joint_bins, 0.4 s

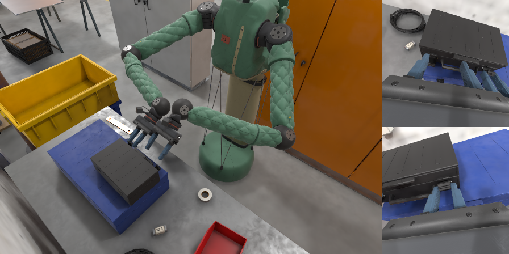R joints 76 22 -84 94 -165 75 80, 967 42 176, 89 -2 -46, -3 -100 0, 26. L joints 56 35 -47 102 -154 77 46, 961 189 227, 81 -2 -59, -2 -100 0, 69. Torso joints 846. Camera 1326 707 1021, -52 -46 -72, -66 75 0

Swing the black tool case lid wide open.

185 119 36 130 126 115 213 47 135 118 125 122 131 138 128 183 131
